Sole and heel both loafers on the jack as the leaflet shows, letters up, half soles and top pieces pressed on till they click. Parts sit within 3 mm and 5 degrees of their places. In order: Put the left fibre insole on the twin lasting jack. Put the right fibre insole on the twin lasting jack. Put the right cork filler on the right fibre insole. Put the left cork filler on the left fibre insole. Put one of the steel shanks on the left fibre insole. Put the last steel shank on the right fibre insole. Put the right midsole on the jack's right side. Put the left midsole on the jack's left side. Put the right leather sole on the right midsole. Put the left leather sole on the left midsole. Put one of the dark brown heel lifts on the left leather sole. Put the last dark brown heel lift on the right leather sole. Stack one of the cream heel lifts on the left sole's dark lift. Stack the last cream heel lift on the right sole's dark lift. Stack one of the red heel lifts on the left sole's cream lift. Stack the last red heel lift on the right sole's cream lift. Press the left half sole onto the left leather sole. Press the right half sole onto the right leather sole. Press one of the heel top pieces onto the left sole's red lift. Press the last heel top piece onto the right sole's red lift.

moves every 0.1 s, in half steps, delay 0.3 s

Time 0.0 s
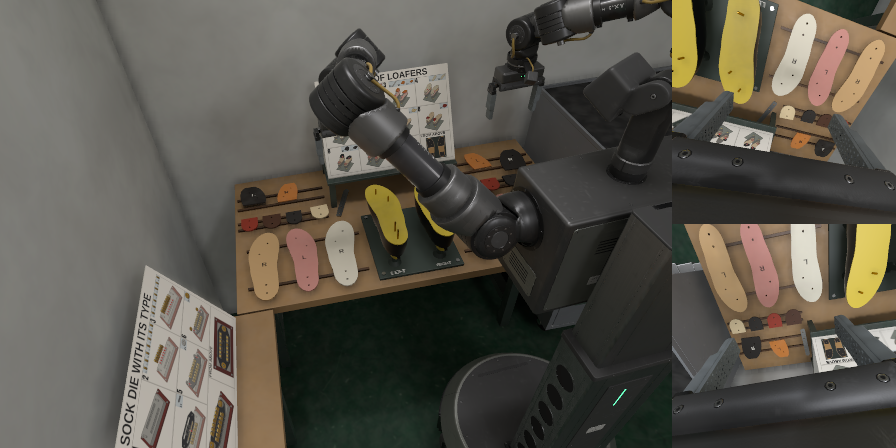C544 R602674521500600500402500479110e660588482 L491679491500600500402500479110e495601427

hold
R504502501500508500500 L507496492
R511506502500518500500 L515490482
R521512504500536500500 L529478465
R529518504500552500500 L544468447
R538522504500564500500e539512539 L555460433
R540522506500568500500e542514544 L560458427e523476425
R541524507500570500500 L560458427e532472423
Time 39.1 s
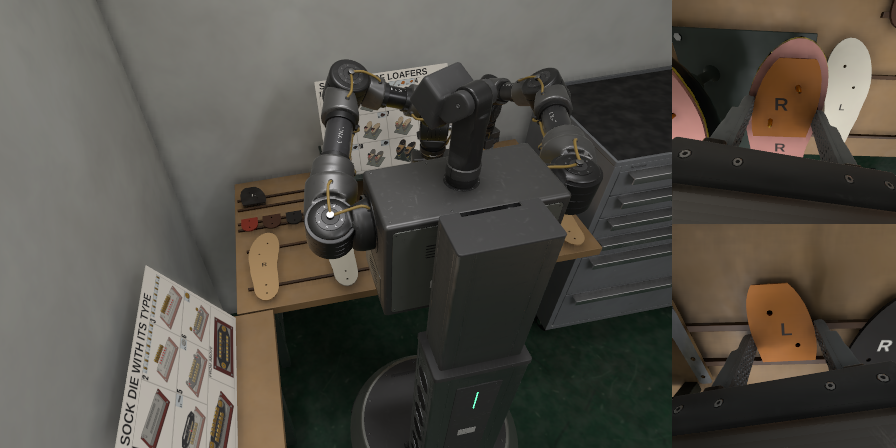C544 R608764586500600500594500535067e628667533 L551731514500600500600500497066e494639507

R500500500500500500490
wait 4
R500482498 L500500500502500500513
R499460494
R493434479
R485420460 L500496500
R479410443 L500482498
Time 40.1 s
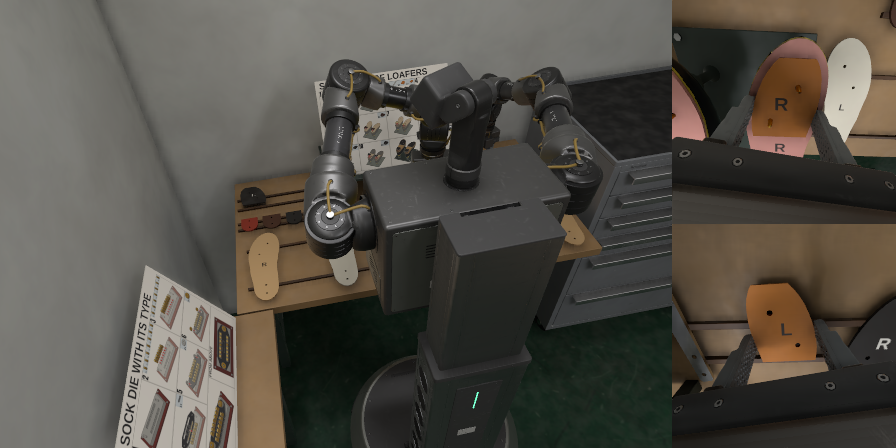C544 R608762585500600500594500535067e629667533 L551731514500600500600500497066e494639507

R477408433 L493464497500500500460
R475406426 L469452497502502500460
R475408426e532426470 L438452497504504499460
R469412425e518424471 L408464493506506499465
R461416425e507428474 L392478493508506498500
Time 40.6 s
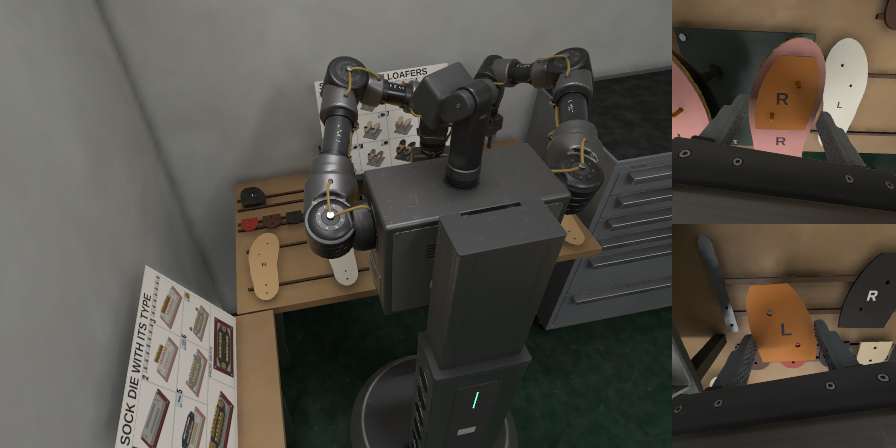C544 R604741574500600501594499535067e639653529 L550726514500600501600500497072e493637506

R444430424498502500500e489432478 L386486492508506500500
R430446423e472442486 L384486493508506500500e388478473
R414472427e455464500 L384486493508506500500e388482465
R403488431e441482511 L382486493508506500500e385486460
R398502436e428492518 L382492495510506500500e386496455
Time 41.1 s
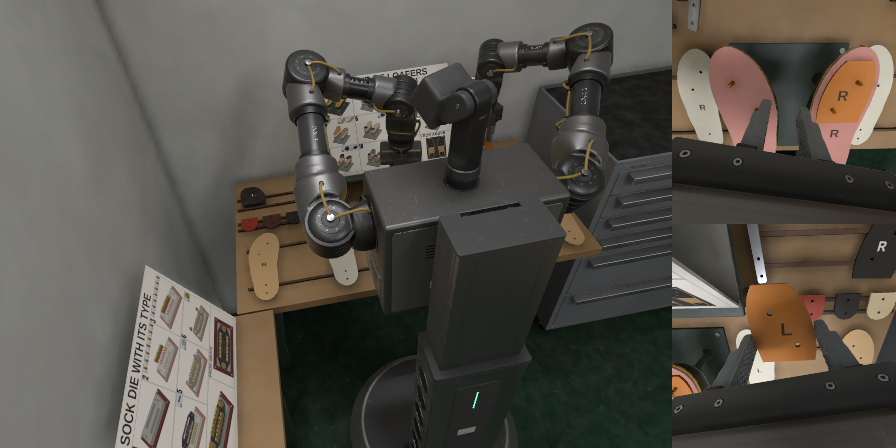C544 R594722555500600501594500535067e643635522 L527719512501600507600499492030e471630503

R397506441 L385500499510506500500
R397510441 L396522511510506500500
R395510441 L407546524510508500500
R397510443500502500500 L431574540510508498500
R397510443 L455590549510506498500
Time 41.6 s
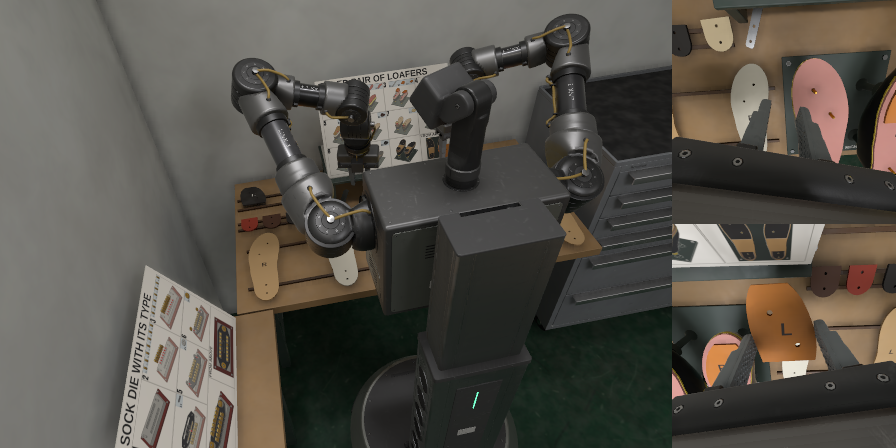C544 R570720539500600500594500534067e629630524 L498717511503599516599499486030e442628493

R397510441e397502498 L473602553510506500500e479584515
R397510443e396502492 L479602554510506500500e487582515
R399508442e399504487 L483596551510506498500
R397508441e396508482 L486590548510504498500
R399510442 L488572539508504498500
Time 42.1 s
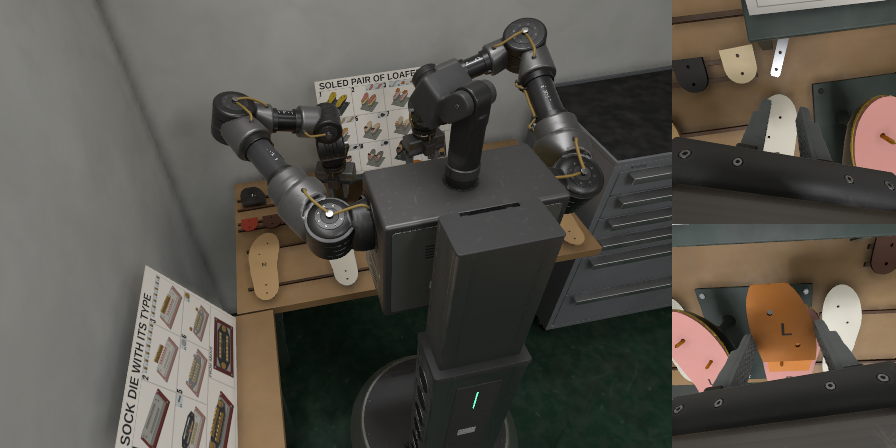C544 R545722525501600500594499533067e604631526 L484738522505597523598500480030e427645491

R409508448 L493548526
R429506458 L499524515504502499500
R453504471
R476502485498502502500
hold
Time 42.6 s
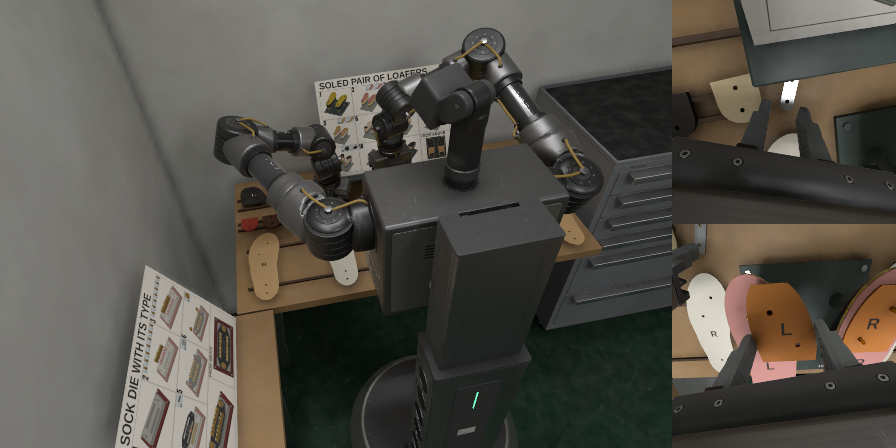C544 R520725511501600500594499533067e579633522 L481755531507596527597500477030e425661492

hold
hold
hold
hold
hold
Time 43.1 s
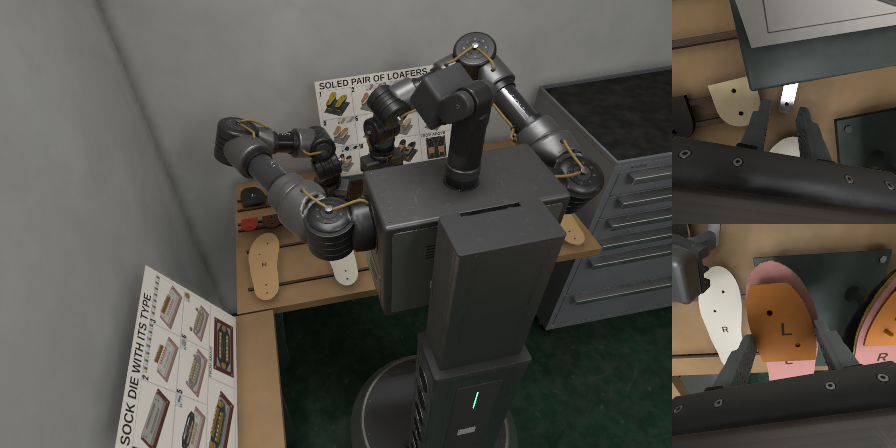C544 R516725508500600500595500533067e573634520 L481756531507596529597500476030e424663492

L502500500
hold
L502500500
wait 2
R500500502 L500500502
R499500504 L499500504 B498500500
R500500508 L500500508 B496500500
R498498511 L498498511 B494500500
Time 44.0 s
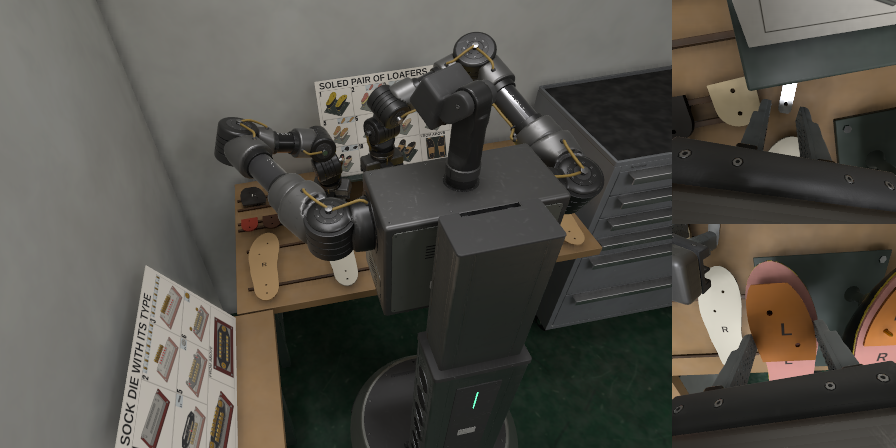C544 R516725508500600500595500533067e573634520 L481756531507596529597500476030e425663493

R499498513 L497498515 B493500500
R496498519 L496498519 B491500500
R497500523 L496500521 B489500500
R495500526 L497500523 B488500500
R495500526502500500500 L496500528 B486500500
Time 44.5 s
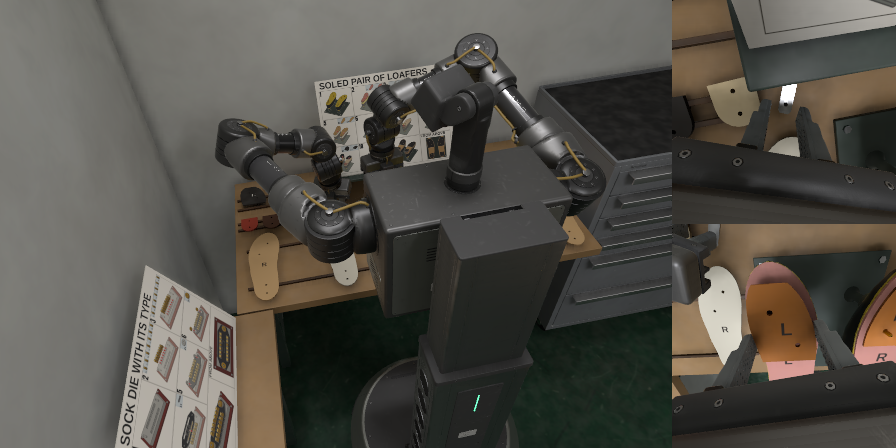C544 R516725508500600499595500533067e573634518 L481756532507596529597500476030e425663491

R494500528 L494498530 B485500500
R495500532 L495500532 B484500500
R495498534 L495500532 B484500500
R496500536 L495500534 B483500500
R494500536 L494498536 B483500500
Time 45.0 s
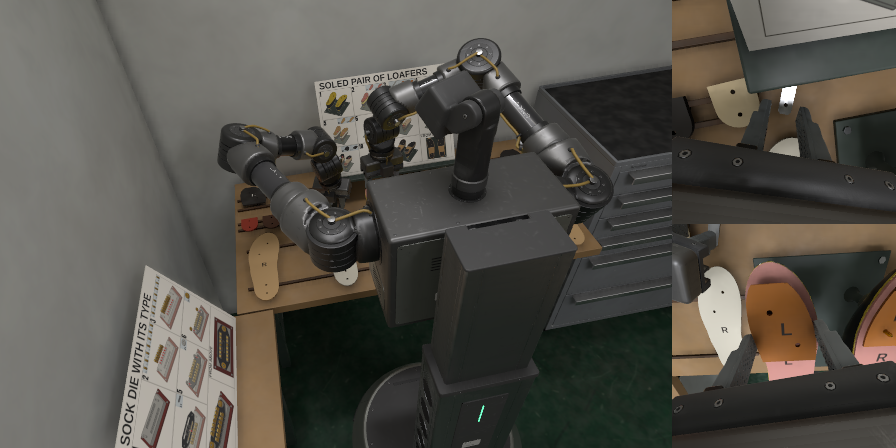C544 R516725508500600500595500533067e574635511 L481756532507596528597500476030e428663485

R493500534 L493498534 B483500500
R495500532 L495500534 B484500500
R495500534 L495502534 B484500500
R495500532 L495500532 B484500500
R495500532 L494498530 B485500500
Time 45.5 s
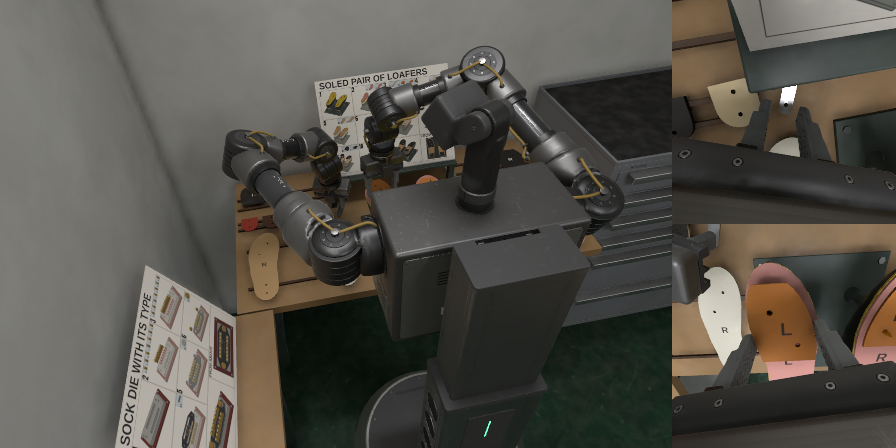C544 R516725509500600500595500533067e574636502 L481756532507596528597500476030e432664479

R495498526 L495498526e514496509 B486500500
R495498524 L497498525e514496509 B488500500
R497500523 L497500523e512498508 B489500500
R498500519 L496500519e510502506 B492500500
R497500515 L497502513e507502505 B493500500
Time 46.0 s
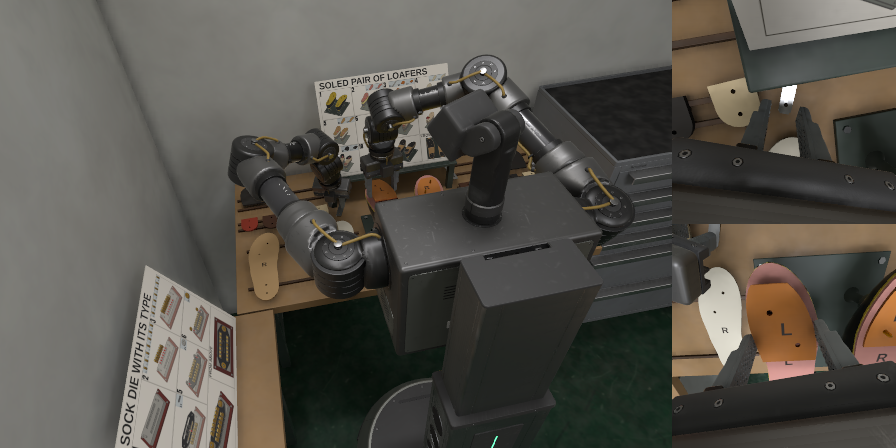C544 R516725509500600500594500533067e574637494 L481756531507596528597500476030e436664473

R498500511 L498500511e505502503 B495500500
R499500506 L499500506e505500503 B497500500
hold
hold
R500506502 L505512503
